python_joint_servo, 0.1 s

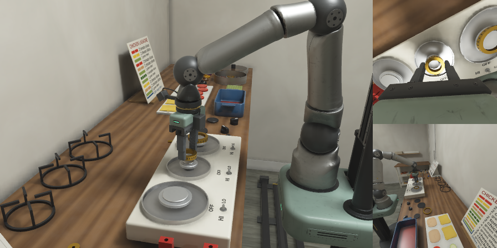R joints -70 14 -48 109 11 62 38, 422 206 113, 0 0 -100, -34 -94 0, 49. Torso joints 420. Base. Camera 277 986 518, 17 -91 -38, -98 -19 1
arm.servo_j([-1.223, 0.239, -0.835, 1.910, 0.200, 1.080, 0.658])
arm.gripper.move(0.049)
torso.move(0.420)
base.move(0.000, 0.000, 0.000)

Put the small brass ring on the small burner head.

arm.servo_j([-1.228, 0.243, -0.830, 1.915, 0.204, 1.071, 0.665])
arm.gripper.move(0.034)
